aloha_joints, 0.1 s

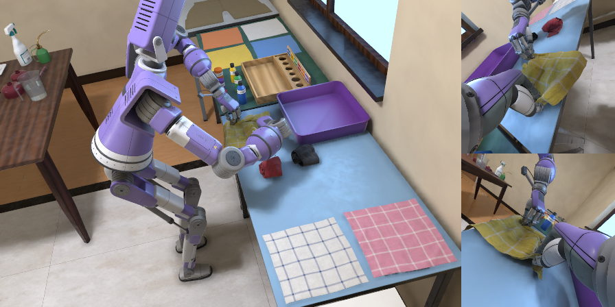R joints 71 31 -57 80 108 -64 -77, 466 -5 790, -7 37 -93, -15 91 37, 0, tips 14 40 125, 21 51 126, 4 51 126, -12 47 122. L joints 98 70 -112 131 28 -35 44, 359 157 779, -1 0 -100, -71 71 0, 0, tips 15 -43 123, 21 -57 125, 4 -56 125, -13 -51 122. Torso joints 405. Base. Camera 203 -1318 1876, 6 75 -66, 97 -20 -13
[1.703, 1.214, -1.957, 2.293, 0.480, -0.607, 0.776, 0.00, 0.015, -0.043, 0.123, 0.021, -0.057, 0.125, 0.004, -0.056, 0.125, -0.013, -0.051, 0.122, 1.233, 0.533, -1.000, 1.388, 1.880, -1.110, -1.352, 0.00, 0.014, 0.040, 0.125, 0.021, 0.051, 0.126, 0.004, 0.051, 0.126, -0.012, 0.047, 0.122, 0.405, 0.000, 0.000, 0.000]

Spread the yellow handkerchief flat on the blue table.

[1.704, 1.213, -1.957, 2.293, 0.481, -0.606, 0.776, 0.00, 0.016, -0.050, 0.120, 0.021, -0.050, 0.123, 0.004, -0.054, 0.124, -0.013, -0.051, 0.122, 1.253, 0.523, -0.998, 1.348, 1.882, -1.139, -1.374, 0.00, 0.016, 0.057, 0.119, 0.020, 0.041, 0.122, 0.004, 0.046, 0.124, -0.012, 0.047, 0.122, 0.405, 0.000, 0.000, 0.000]
